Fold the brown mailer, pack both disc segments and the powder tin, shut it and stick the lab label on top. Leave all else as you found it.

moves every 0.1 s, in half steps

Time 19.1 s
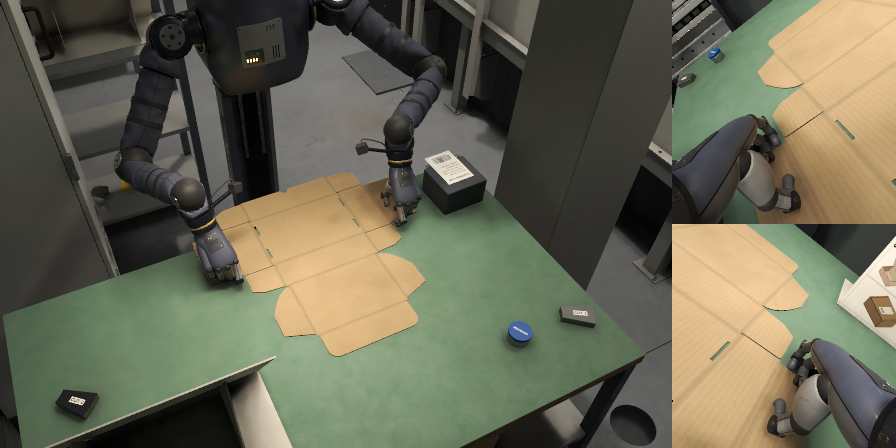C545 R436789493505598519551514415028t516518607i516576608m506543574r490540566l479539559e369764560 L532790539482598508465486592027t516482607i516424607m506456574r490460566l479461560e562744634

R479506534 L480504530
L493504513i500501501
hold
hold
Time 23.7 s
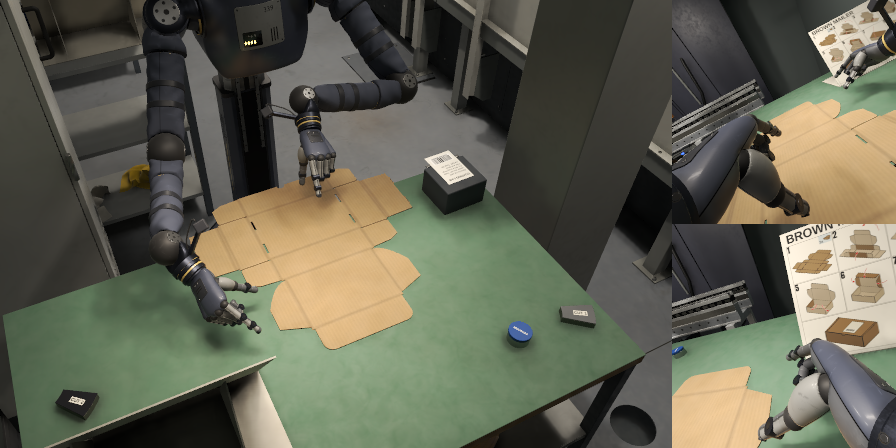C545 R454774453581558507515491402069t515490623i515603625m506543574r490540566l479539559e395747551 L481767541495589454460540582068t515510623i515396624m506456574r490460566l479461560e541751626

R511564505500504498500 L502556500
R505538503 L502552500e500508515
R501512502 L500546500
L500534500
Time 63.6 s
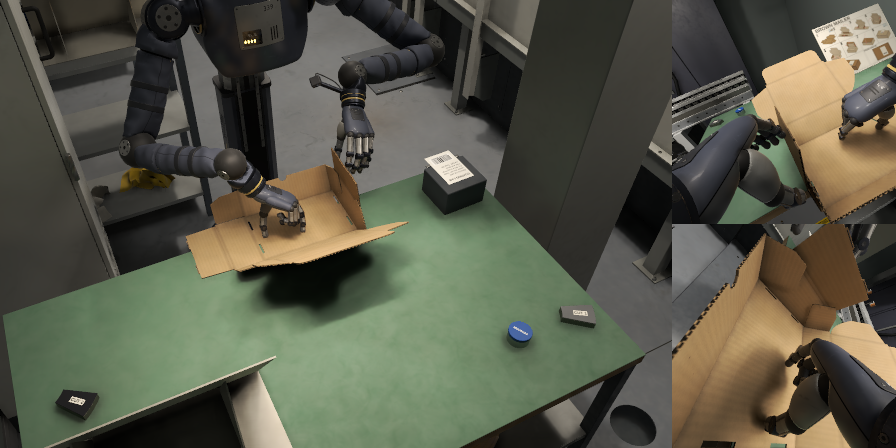C545 R465785523506595471598499517053t511500624i513591625m506544573r490541565l479540558e372758566 L501760558478589461467531589079t515499625i521403625m504407626r488407622l473408608e562740653

L494514507491502496500t500506499i501494499m500494499r500494500l500495498
L492516506493498496500m500496500
L490516506493494494500t500506500i500495499m500494500r500494500l500495498
L488516507491490494500l500496498
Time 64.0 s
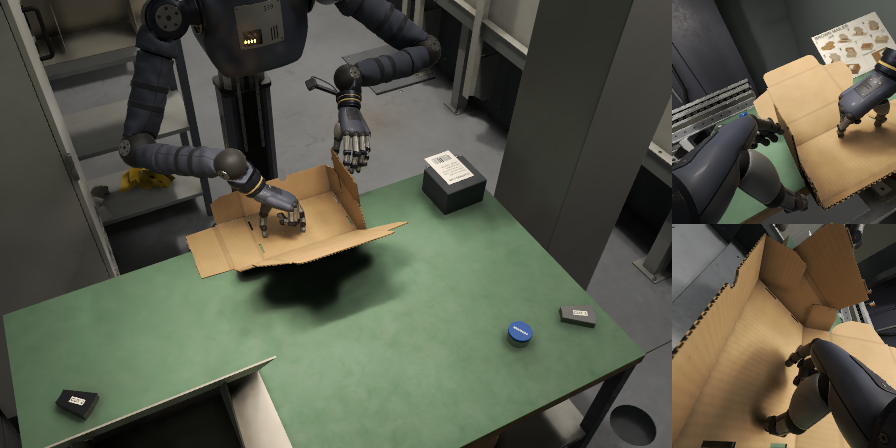C545 R465785523506595471598499517053t511500624i513591625m506544573r490541565l479540558e372758566 L500763560482587454468538586092t515506624i521396624m504401625r488400622l472402606e560743657

L486516505492484492500t500505500i500497500m500495500r500495500l500495497
L483516502494478492500
L483514496494472492500m500497500l499496498e443552473
L482510489496466491500i501502501e436554461
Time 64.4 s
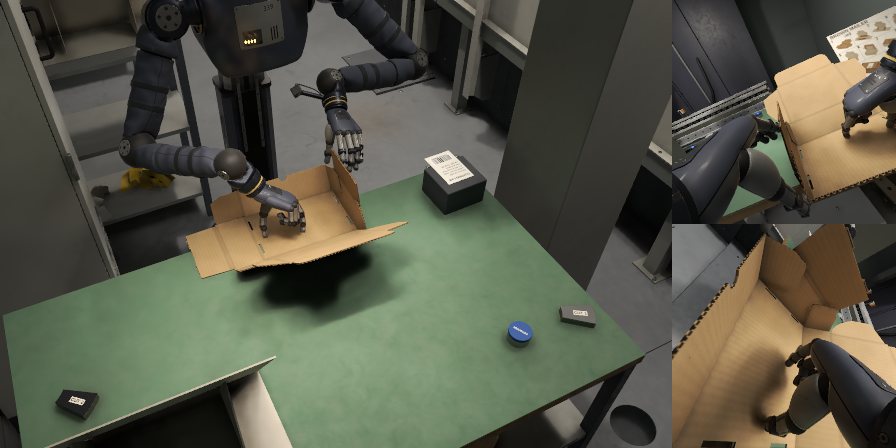C545 R465785523506595471598499517053t511500624i513591625m506544573r490541565l479540558e372758566 L497765562495585447457546577096t515510624i521392623m504396625r488395622l473400605e550754656

L484508481497470489500t500499501i501505502m500501500r500501500l499498499
L493506471493484488500t501492502i500506502r500504500l500502501
L501504465491500487500t501490503i500506502m500502500
L506504462493510488500t501489503i500505502m500503500r500505500l500503502
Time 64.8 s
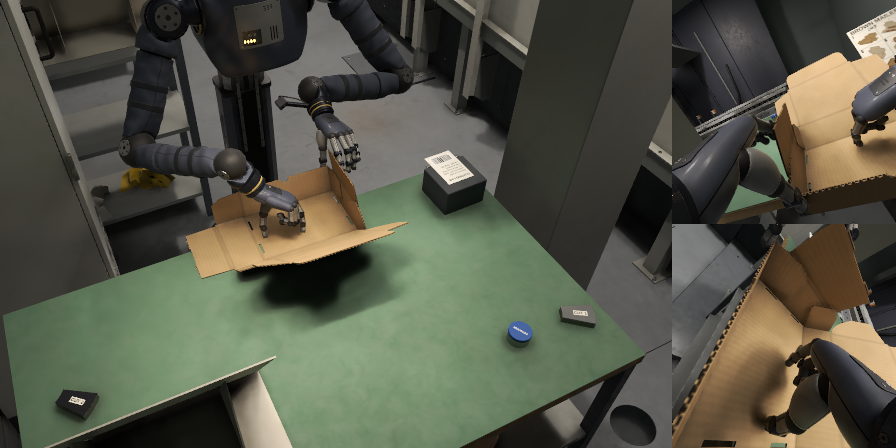C545 R465785523506595471598499517053t511500624i513591625m506544573r490541565l479540558e372758566 L495765558509581442451554569095t514507624i520398625m504397625r488399622l472399604e542760650

L505504464499518489500
L500504469506526491500t500498500i501501500m500501500r500501500l500501500
L495508472516530494500t500504499i501497499m500499500r500497500l500497499
L492510473522530495500t500505499m500498500r500495500l500495498e536462474
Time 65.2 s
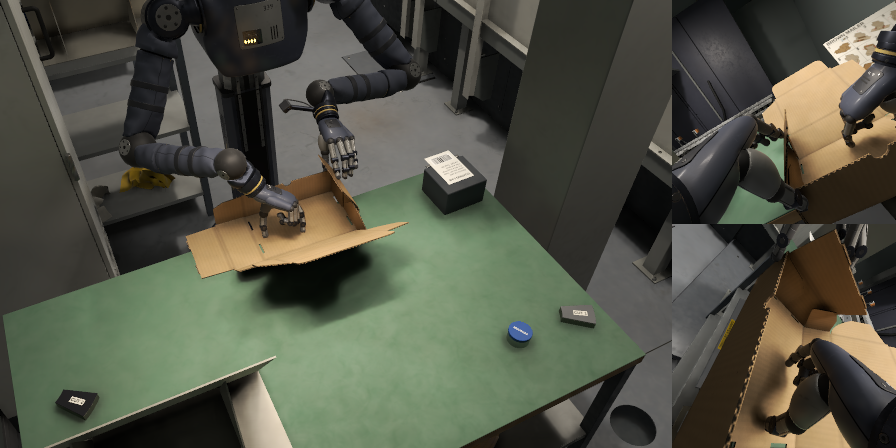C545 R465785523506595471598499517053t511500624i513591625m506544573r490541565l479540558e372758566 L495765553505583444468554578090t514506625i519403627m504399625r488400622l473402606e548755648

L492512475525526492500i502494498r500497500e528464464
L489512479528518487500t501501500i502494499e512474454
L488512481529512483500t500496501i502495499r500504500l500502501e497482446
L487514484532508479500t500490502i501500500m500502500r500501500l499500500e489484439
